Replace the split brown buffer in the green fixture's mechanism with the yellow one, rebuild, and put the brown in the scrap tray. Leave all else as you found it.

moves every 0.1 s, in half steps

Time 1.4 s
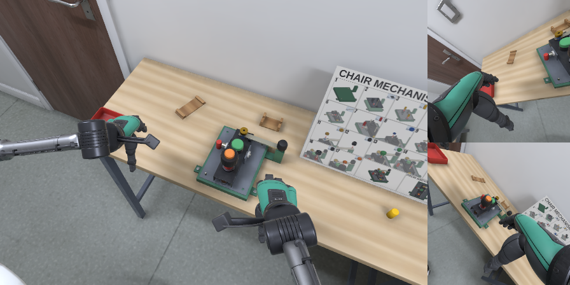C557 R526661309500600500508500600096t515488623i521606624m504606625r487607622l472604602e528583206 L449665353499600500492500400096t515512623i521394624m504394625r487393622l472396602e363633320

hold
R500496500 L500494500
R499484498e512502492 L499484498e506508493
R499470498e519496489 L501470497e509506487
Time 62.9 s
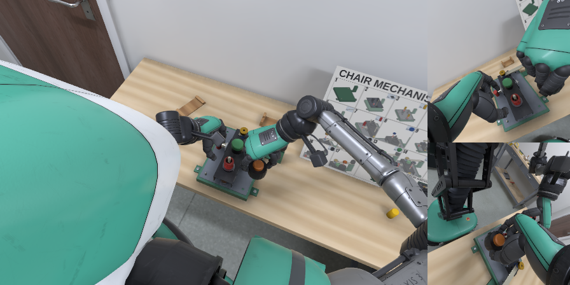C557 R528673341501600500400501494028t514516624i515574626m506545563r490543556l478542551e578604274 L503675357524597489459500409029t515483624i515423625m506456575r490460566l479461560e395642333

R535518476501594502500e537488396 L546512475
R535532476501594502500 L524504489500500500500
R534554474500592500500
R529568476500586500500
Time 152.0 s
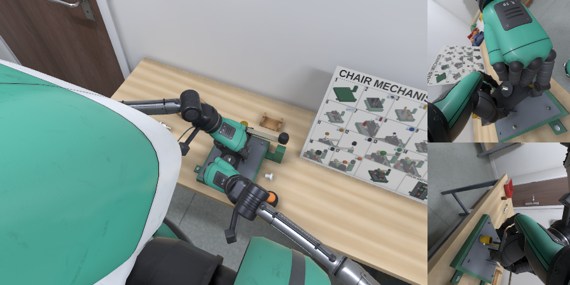C557 R506691345525579556408500540032t513516624i514582625m507545562r490543556l478542551e573628251 L512688363509597522409499541033t517485625i516419625m507455563r490457556l478459551e405628350

R502506504500502500500 L502500495499502498500
R501506502t502542486 L501500493
R501504502
R503504501501498497500 L499498494500498500500
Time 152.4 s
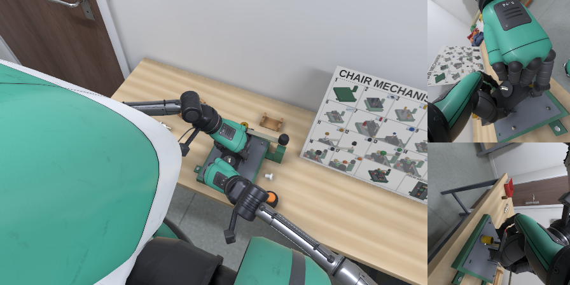C557 R506692345525579556409500541032t513516624i514582625m507545562r490543556l478542551e572629251 L512689363510597522409500541033t517485625i516419625m507455563r490457556l478459551e405628350

R503506501501496497500 L500498496
R503508501 L499502494
R502508504500500500500 L499504494
R501510502 L499506494
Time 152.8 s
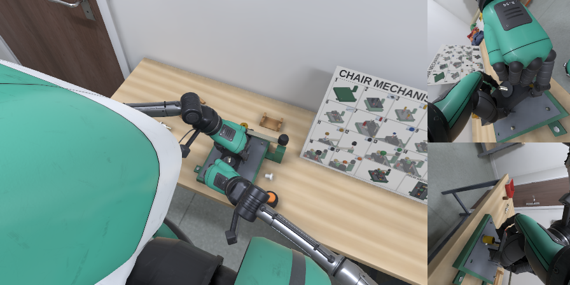C557 R506693345525579556408500540032t513516624i514582625m507545562r490543556l478542551e572629251 L512690363509597523408499540033t517485625i516419625m507455563r490457556l478459551e405629349

R501510502 L500508496
R501510502 L499508494
R502510504 L499508494
R501510502 L499508494
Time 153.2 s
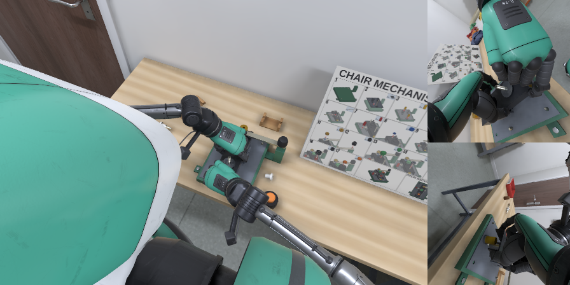C557 R506695345525579556408500540032t513516624i514582625m507545562r490543556l478542551e571630251 L512692363509597523408499540033t517485625i516419625m507455563r490457556l478459551e406630349

R501510502 L499508494
R502510504 L499508494
R502510504 L500508496
R501510502 L499510494
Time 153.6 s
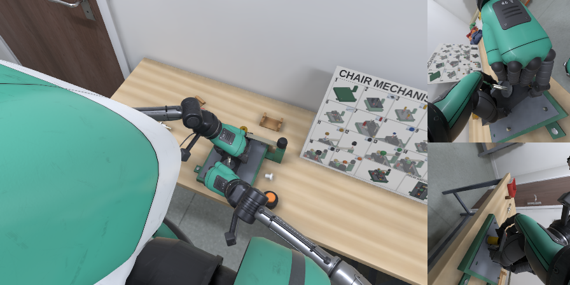C557 R506697345525579556408500540032t513516624i514582625m507545562r490543556l478542551e571630251 L512694363510597522408500540033t517485625i516419625m507455563r490457556l478459551e406630348

R501510502 L499512494500502500500
R501508502 L499512494
R499506503 L498512495
R500496500500500500500 L498492496
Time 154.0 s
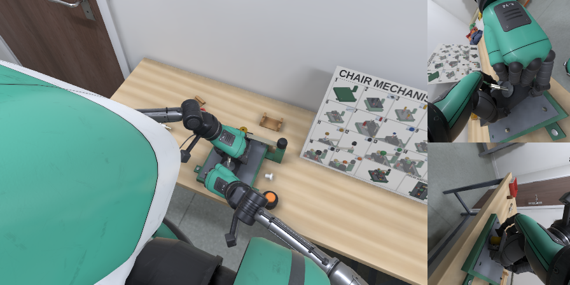C557 R506699345525579556408500540032t513516624i514582625m507545562r490543556l478542551e570631251 L512696363510597523409500541033t517485624i516419625m507455563r490457556l478459551e406631348

hold
R501496502
hold
hold
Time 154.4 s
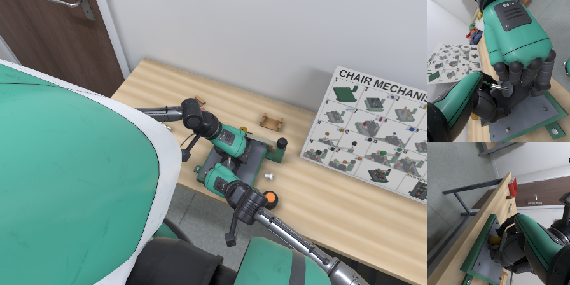C557 R506698345525579556408500540032t513516624i514582625m507545562r490543556l478542551e570631251 L512695363510597523409500541033t518485624i516419625m507455563r490457556l478459551e406631348

hold
R501502502 L499498494
R501504502 L499500494
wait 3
Lt503458486i504543486
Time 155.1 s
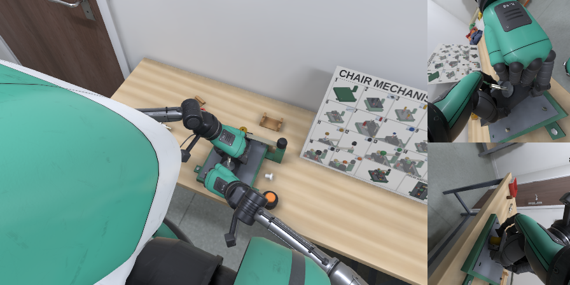C557 R506699345525579556409500540032t513516624i514582625m507545562r490543556l478542551e570631251 L512695363510597523409500541033t517485624i516419625m507455563r490457556l478459551e406631348

Rt503542485i506458487
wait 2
R500500500 L499494498
hold
R500500500
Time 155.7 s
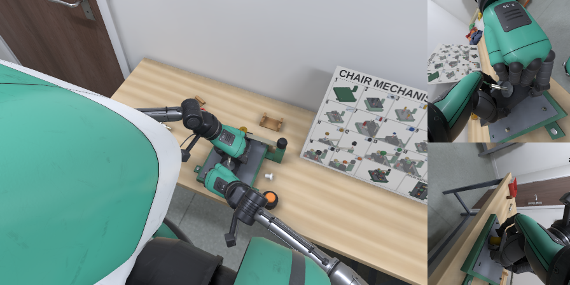C557 R506698345525579556408500540032t513516624i514582625m507545562r490543556l478542551e570631251 L512695363510597522409500541033t516485624i515419625m507455563r490457556l478459551e406631348

hold
R499500498 L499494498
hold
R500500500
hold
Rt502531492i504469494 L500500500t502469493i503532493
Rt500509499i501491500 Lt501491499i501510499
Rt500499500i500501500 Lt500501500i500499500
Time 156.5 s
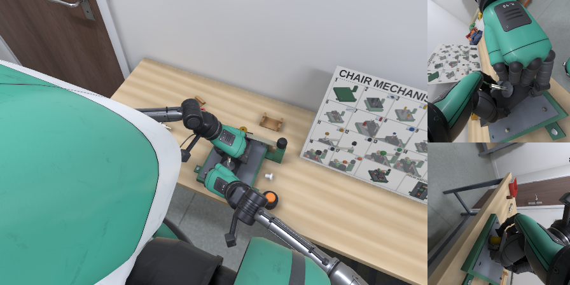C557 R506699345525579556408500540033t513516624i514583625m507545562r490543556l478542551e570631251 L512695363510597522409500541034t517486625i515419625m507455563r490457556l478459551e406631348

Rt500499500i500501500 Lt500501500i500498500
Rt500499500i500501500 Lt500501500i500498500
Rt500499500i500502500 Lt500501500i500498500
Rt500493500i500506500m500499502r500499502l500499501 Lt500506499i500494500m500501502r500501502l500501501
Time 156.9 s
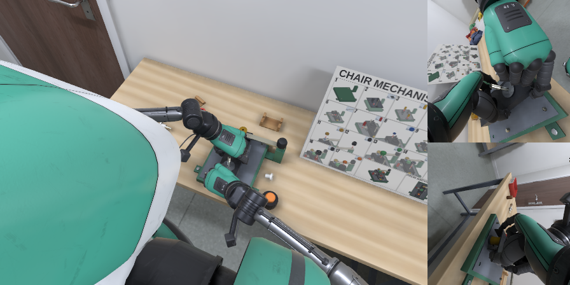C557 R506699345525579556408500540037t513513624i514585625m507545562r490543556l478542551e570631251 L512695363510597522409500541038t517488625i515416625m507455563r490457556l478459551e406631348

Rt501486499i500511500m500499506r500498504l501498503 Lt499511499i500490500m500501506l500501503
Rt502485500i501513500r500499503l501498506 Lt499514500i500486500r500502506l500501503
Rt501491500i501507500m500500506r500499506l500499503 Lt499509500i500491500m500500506r500501504l501501505
Ri501501500m500500506l500500502 Li500498500m500500505
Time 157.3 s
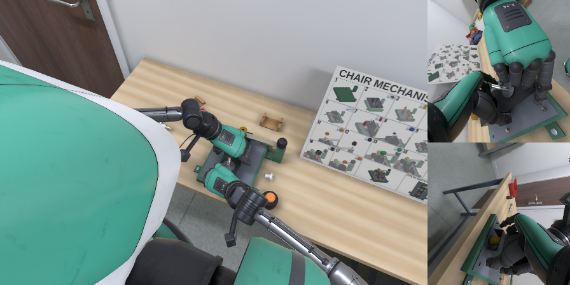C557 R506698345525579556408500540058t515498624i515599625m507543569r490541561l479540556e570631251 L512695363510597522409500541058t516502624i515401625m507456569r490459561l478460555e406631348

Ri500497500r500499505l500500502 Li500503500m500501505r500500502l500500503
Rm499500503r500500502 Li500503500r500500502l500500502
Rt501501500r500500502 Lr500500502l500500502
Rm500500501l500500502 Lr500500502
Lt500499500r500500502
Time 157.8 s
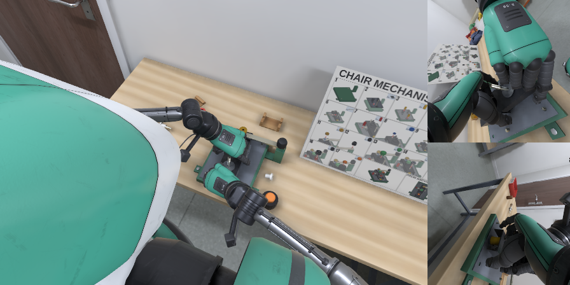C557 R506698345525579556408500540056t515498624i515596625m506543574r490540566l478539559e570631251 L512695363510597522409500541056t515502624i515405626m507457574r490459564l478461559e406631348

R499496498 L499496498
R497488493l501500501 L499482498
R494478485 L501466497
R488464477 L500446500
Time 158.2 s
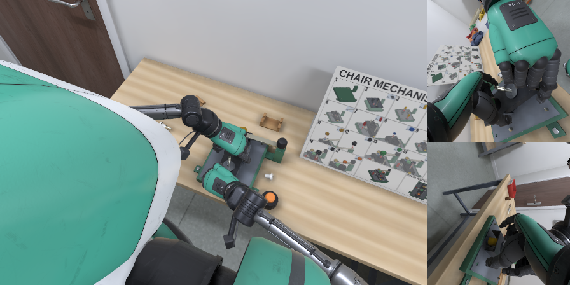C557 R505695343525579556408500540056t515499624i515596625m506543574r490540566l479539560e571630250 L512690362510597522409500541055t515501624i515405626m507457574r490459565l478460559e406630349

R487450471 L493434503497496499500t500495500i500503500
R487440475 L469442518494484496500t500490500i500508500
R489440481 L446460535490472491500t499487500i500511500
R491450489 L423480549486462489500t499487500i500511500
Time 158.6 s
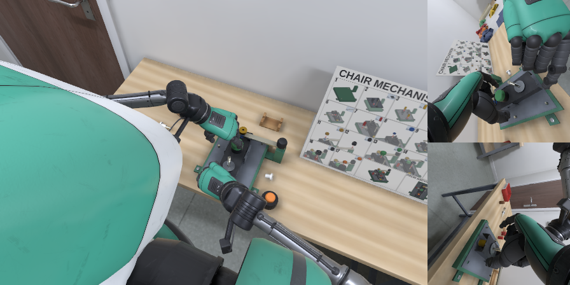C557 R503683338525579556408500540056t515499624i515596625m506543574r490540566l479539560e573627247 L504680367511598519404506528039t515490624i515414626m507457574r490459565l478460559e397626350

R493464494 L411494555484458488500t500488500i500511500
R497480499 L408502558483456486500t500490500i500511500
L410508558483454486500t500501500i500501500
L411514557483450490500t501489498i501512498m500500499r500500499l501500499
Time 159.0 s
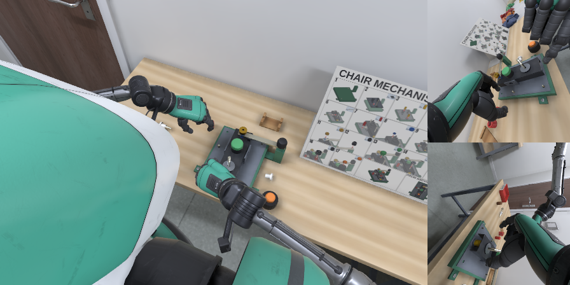C557 R502680338525579556408500540056t515499624i515596625m506543574r490540566l479539560e574626247 L485680379516598511402516494026t515482624i515424626m507457574r490459565l478460559e379623344

L411520557482446493500t500501500i500504500m499500500r500500501l500501501
L413524556479444496500t500497500i500504500e453480477
L414530553479444496500t501492499i501508499r500501500l501500500e461482480
L415532555479444496500t502475493i503524492m500500497r500500497l501499498
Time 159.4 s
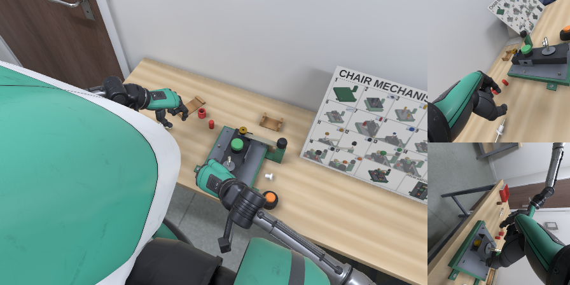C557 R502680338525579556408500540056t515499624i515596625m506543574r490540566l479539560e574626247 L467686390516599503413516453012t516473623i516434625m506457574r490460566l479461559e369619339

L412534554477444497500t500498500i500503500m500499500r499500500l501500500
L413532556477444497500t499509502i498490502r500500501l500500501
L417534554479444496500
L418532552479446498500m500500501
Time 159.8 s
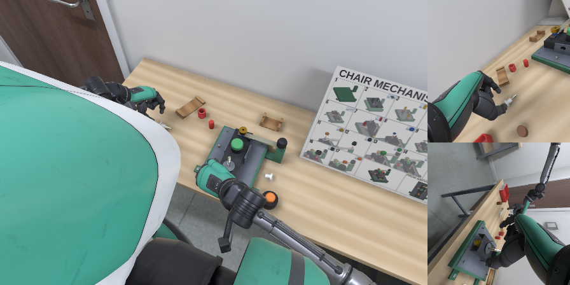C557 R502680338525579556408500540056t515499624i515596625m506543574r490540566l479539560e575626247 L450693401520598493440507421017t515476624i515431625m506456574r490460566l479461560e364618335

L424530547481450497500
L442522537486462498500
L462516523491474500500
L482506513496486500500
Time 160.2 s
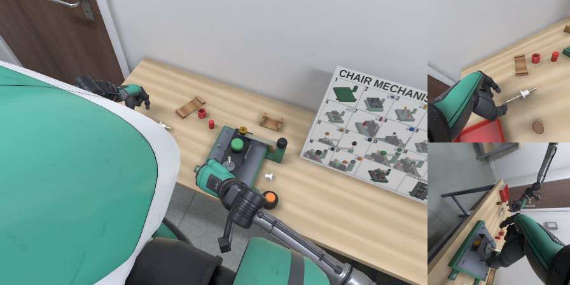C557 R502680338525579556408500540056t515499624i515596625m506543574r490540566l479539560e575626247 L439697408524597490461499408019t515477624i515430625m506456574r490460566l479461560e363619334

L495502502498496501500
hold
hold
hold
L504508498
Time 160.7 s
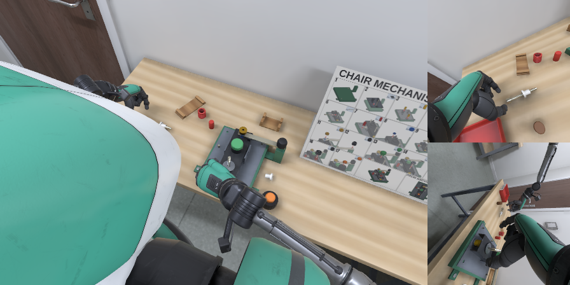C557 R502680338525579556408500540056t515499624i515596625m506543574r490540566l479539560e575626247 L438697408523597489462499408019t515477624i515430625m506456574r490460566l479461560e363619334

L505520496
L507528490
L509530490
L508528492
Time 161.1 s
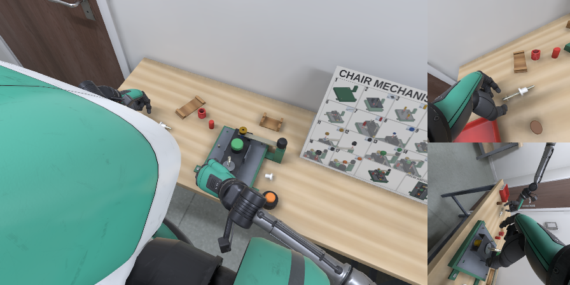C557 R502680338525579556408500540056t515499624i515596625m506543574r490540566l479539560e575626247 L440702407523597489462499408019t515477624i515430625m506456574r490460566l479461560e365622333

L507524495
hold
L502504499
hold
L500500500
hold
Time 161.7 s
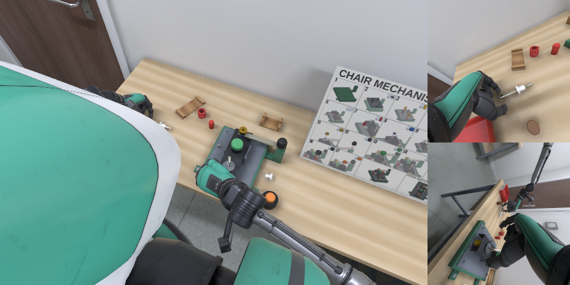C557 R502680338525579556408500540056t515499624i515596625m506543574r490540566l479539560e575626247 L441705406523597489462499408019t515477624i515430625m506456574r490460566l479461560e367624333

L500504500
L500508500
L500512500
L500510500
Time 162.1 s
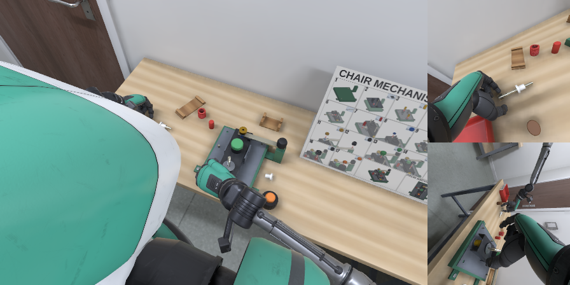C557 R502680338525579556408500540056t515499624i515596625m506543574r490540566l479539560e575626247 L441707406524597489462499408020t515478624i515430625m506456574r490460566l479461560e367625333

L500500500
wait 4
Li500499500
Lt500499500
Lt500495500i500504500
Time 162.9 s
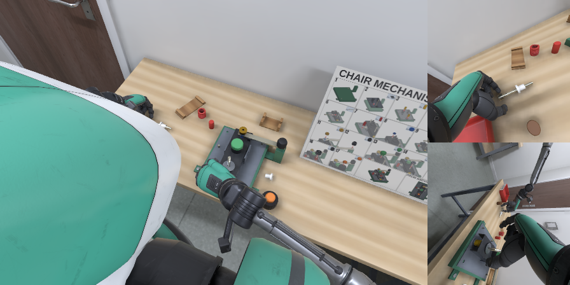C557 R502680338525579556408500540056t515499624i515596625m506543574r490540566l479539560e575626247 L441707406523597489462499408019t515477624i515430625m506456574r490460566l479461560e367625333

L500498500i500503500
Lt500495500i500504500
Lt500496500i500504500
Lt500496500
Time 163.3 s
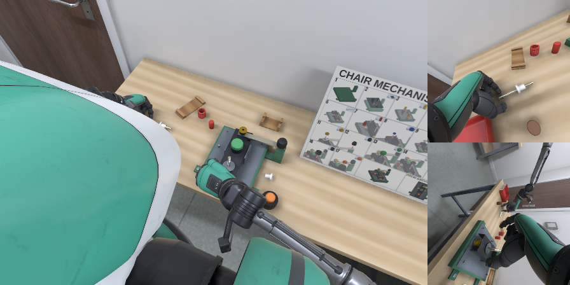C557 R502680338525579556408500540056t515499624i515596625m506543574r490540566l479539560e575626247 L441707406523597489462499408012t515472624i515434625m506456574r490460566l479461560e367625333

Lt500496500i500504500
Lt500496500i500504500
Lt499496500i500504500
Lt499496500i500505500
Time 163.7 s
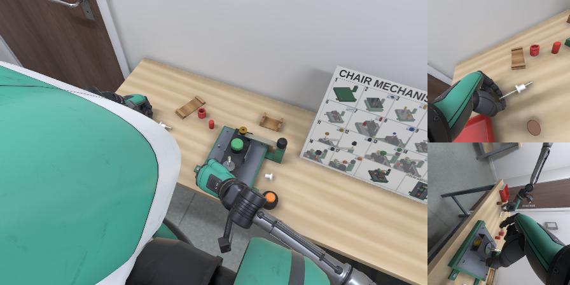C557 R502680338525579556408500540056t515499624i515596625m506543574r490540566l479539560e575626247 L441707406523597489462499408005t515467624i515438625m506456574r490460566l479461560e367625333

Lt499500500i500501500
Lt501494498i501507498m500500499r500500499l500500499
Lt502487495i502513495m500500497r500500497l500500497
Lt502483494i503516494
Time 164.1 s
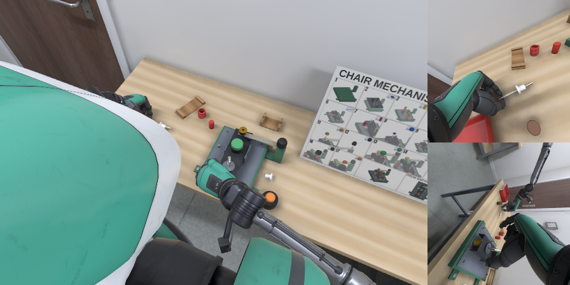C557 R502680338525579556408500540056t515499624i515596625m506543574r490540566l479539560e575626247 L441707406523597489462499408003t515466624i516440625m506456573r490460565l479461559e367625333

Lm500500497r500500497l501500497
Lm500500497r500500497l501499498
Lm500500497l501499498
Lm500500497r500500497l500500498
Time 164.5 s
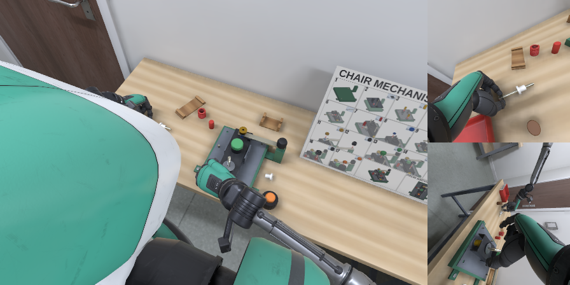C557 R502680338525579556408500540056t515499624i515596625m506543574r490540566l479539560e575626247 L441707406523597489462499408002t515465624i517440625m506456569r490460561l479460555e367625333

hold
Lm500500497r500499497l500500498
L500488500
L502472499m500500497l500499498
L512462492t502484495m500500497r499499498
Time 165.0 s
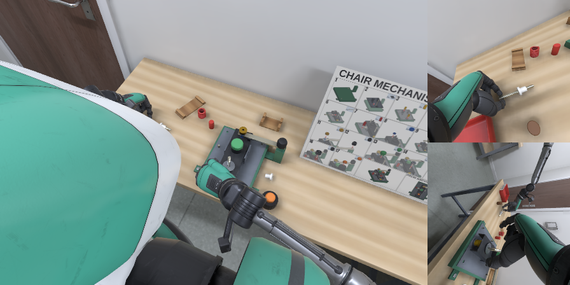C557 R502680338525579556408500540056t515499624i515596625m506543574r490540566l479539560e575626247 L441704406523597489462499408002t515465624i517440625m506456565r490459558l479460552e366623333

L527460486
L549468476499500498500
L567480468498500496500i502516494m500499499r500498499l500499499
L578488463498500496500
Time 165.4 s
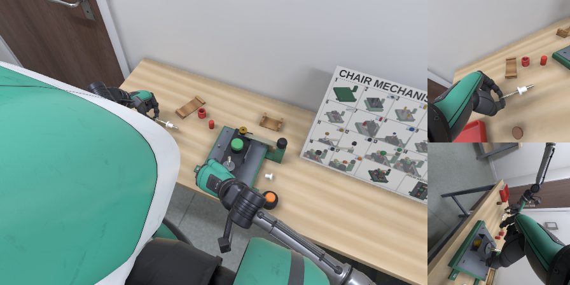C557 R502680338525579556408500540056t515499624i515596625m506543574r490540566l479539560e574626247 L450698401525596489462499408002t515465624i516440625m506456563r490458556l478459551e367624333

L580490462498500496500
L579490461498500496500
L579490461498500496500
L571494464
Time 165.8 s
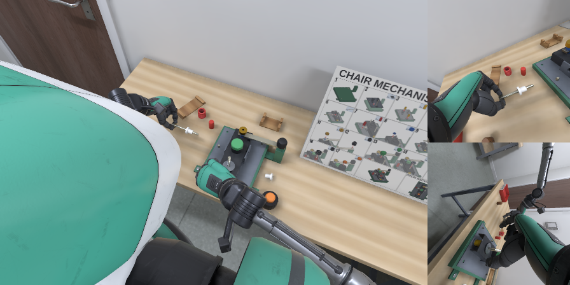C557 R502680338525579556408500540056t515499624i515596625m506543574r490540566l479539560e575626247 L467696394527596488462499407002t515465624i516440625m506455562r490457556l478458551e374632332

L563498470499500498500
L554502474
L549504478e532518503
L544508481
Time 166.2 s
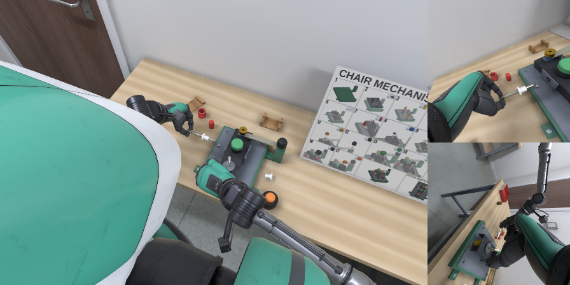C557 R502680338525579556408500540056t515499624i515596625m506543574r490540566l479539560e575626247 L479696388528595488462499407002t515465624i516440625m506455562r490457556l478458551e381637332

L538508483t503484494
L526504489
L511500495
hold
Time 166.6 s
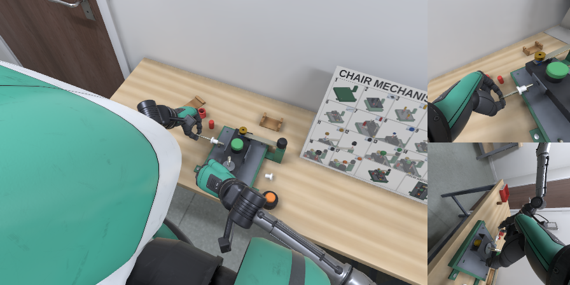C557 R502680338525579556408500540056t515499624i515596625m506543574r490540566l479539560e574626247 L484697385528595488462499407002t516465624i516440625m506455562r490457556l478458551e385640332

hold
hold
L505502496497502493500
L510502493494504487500
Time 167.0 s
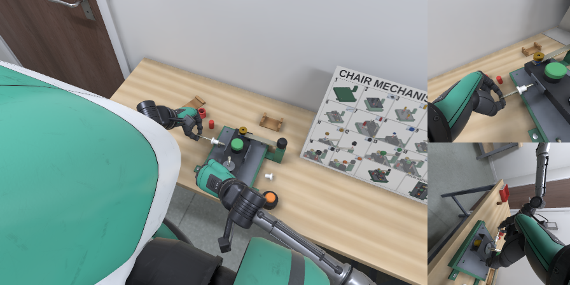C557 R502680338525579556408500540056t515499624i515596625m506543574r490540566l479539560e575626247 L485698385531594486461499408002t516465624i516440625m506455562r490457556l478458551e385640332

L516502491495504489500
L522500490
L527500488
L526500489
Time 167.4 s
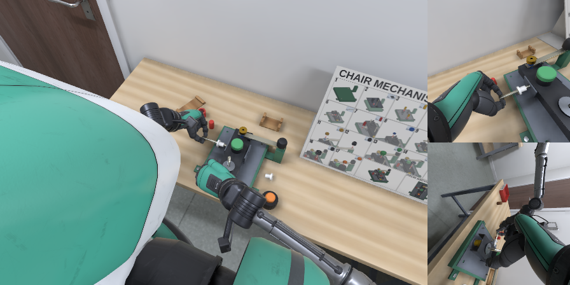C557 R502680338525579556408500540056t515499624i515596625m506543574r490540566l479539560e574626247 L490698383534593484460499408002t516465624i516440625m506455562r490457556l478458551e387641331

L518500492
L509500496
L507500497
L505502498
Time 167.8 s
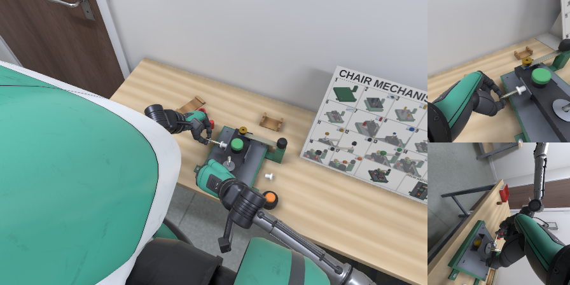C557 R502680338525579556408500540056t515499624i515596625m506543574r490540566l479539560e575626247 L492698382534593484460499408002t516465624i516440625m506455562r490457556l478458551e389642331

L505502498
L505502496
L507500495
L506498493
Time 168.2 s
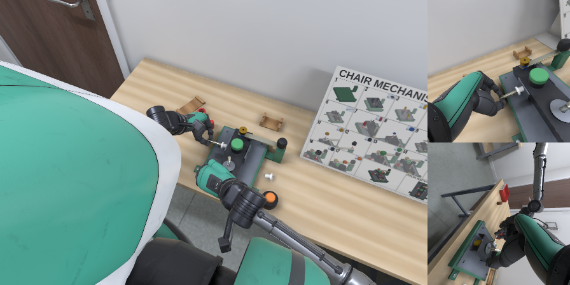C557 R502680338525579556408500540056t515499624i515596625m506543574r490540566l479539560e575626247 L493699381533593484460499408002t516465624i516440625m506455562r490457556l478458551e390643331

L507496495
L507496497
L508496499
L506498499
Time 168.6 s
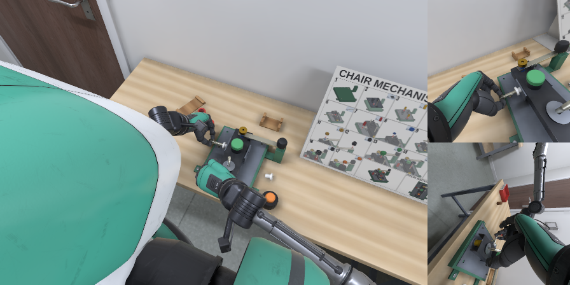C557 R502680338525579556408500540056t515499624i515596625m506543574r490540566l479539560e575626247 L495698380534593484460499408002t516465624i516440625m506455562r490457556l478458551e391643331

L506498499
L506500499
L508502499
L507502497
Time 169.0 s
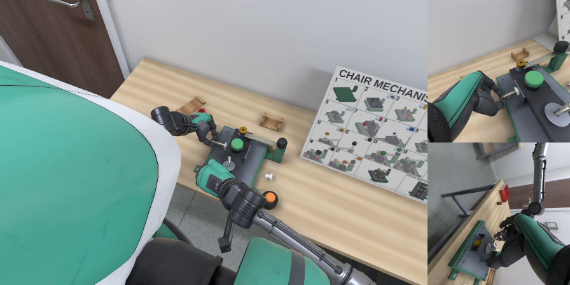C557 R502680338525579556408500540056t515499624i515596625m506543574r490540566l479539560e575626247 L496698380534593484460499408002t516465624i516440625m506455562r490457556l478458551e393644331

L507500495
L504500494
L506500493
L507498495
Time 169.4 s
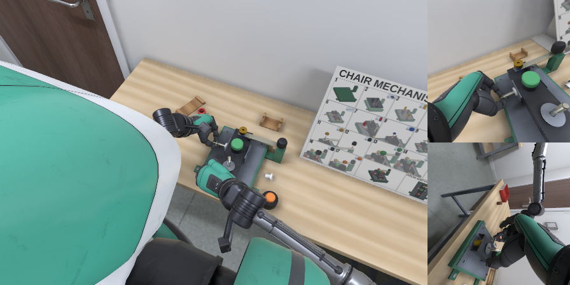C557 R502680338525579556408500540056t515499624i515596625m506543574r490540566l479539560e575626247 L498699379534593484460499408002t516465624i516440625m506455562r490457556l478458551e393644330

L507498495
L505496498
L507498497
L508498499
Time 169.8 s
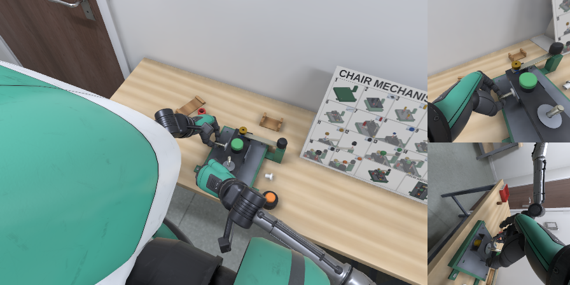C557 R502680338525579556408500540056t515499624i515596625m506543574r490540566l479539560e575626247 L499698378534593484460499408002t516465624i516440625m506455562r490457556l478458551e394645330

hold
hold
hold
L502500499
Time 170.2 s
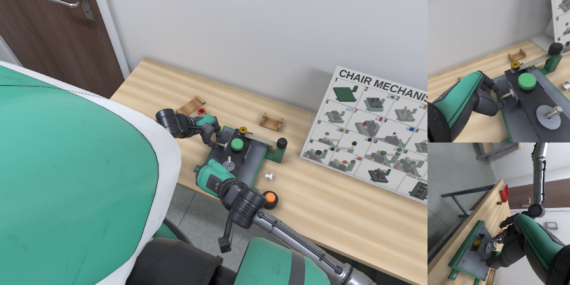C557 R502680338525579556408500540056t515499624i515596625m506543574r490540566l479539560e575626247 L499698378534593484460499408002t516465624i516440625m506455562r490457556l478458551e395645330

L504500498
L507500497
L507498497
L507498497
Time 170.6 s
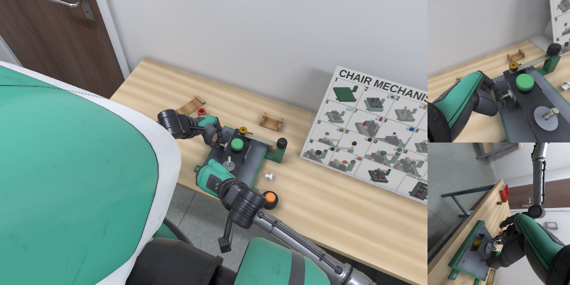C557 R502680338525579556408500540056t515499624i515596625m506543574r490540566l479539560e575626247 L501698378534593484460499408002t516465624i516440625m506455562r490457556l478458551e396645330

L507500497
L508500494
L508500494
L507498497
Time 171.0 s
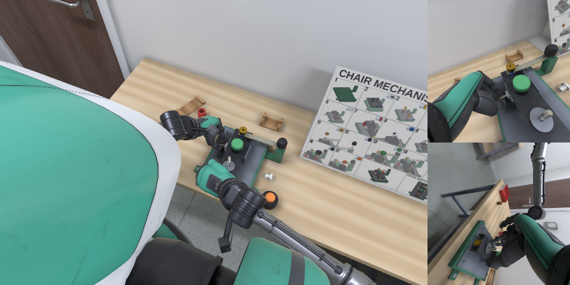C557 R502680338525579556408500540056t515499624i515596625m506543574r490540566l479539560e575626247 L503698377534593484460499408002t516465624i516440625m506455562r490457556l478458551e397646330

L507500497
L507500497
L507500497
L507498497
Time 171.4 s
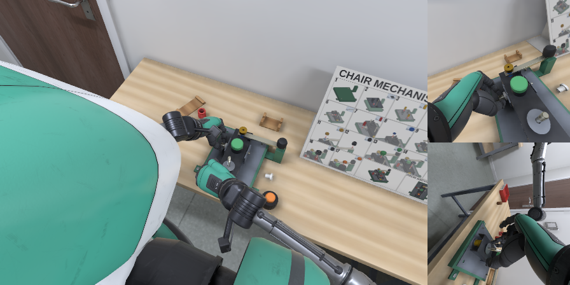C557 R502680338525579556408500540056t515499624i515596625m506543574r490540566l479539560e575626247 L504698376534593484460499408002t516465624i516440625m506455562r490457556l478458551e399646330

L509500496
L507500497
hold
L500500500
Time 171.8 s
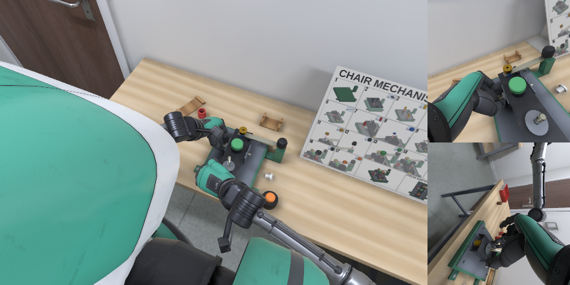C557 R502680338525579556408500540056t515499624i515596625m506543574r490540566l479539560e574626247 L505698376533593484460499408002t516465624i516440625m506455562r490457556l478458551e400646330

hold
hold
hold
L499500498
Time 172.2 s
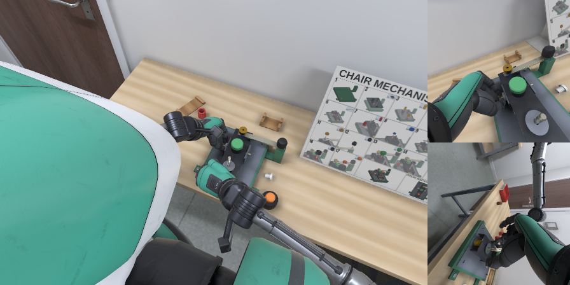C557 R502680338525579556408500540056t515499624i515596625m506543574r490540566l479539560e574626247 L505698376534593484460499408002t516465624i516440625m506455562r490457556l478458551e399646330

hold
hold
hold
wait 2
Lt501492498i501508498
